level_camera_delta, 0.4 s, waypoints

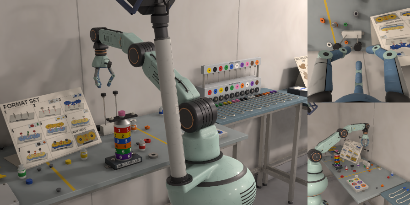R -272 415 1823, 0 100 -1, -100 0 -9, 43, tips 0 -30 146, 25 14 146, -26 15 146. Base. Camera 1539, -1 27 96, 100 2 0

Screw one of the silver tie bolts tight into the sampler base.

R501520504501500501501t500500500i500500500m500499500 B500500500
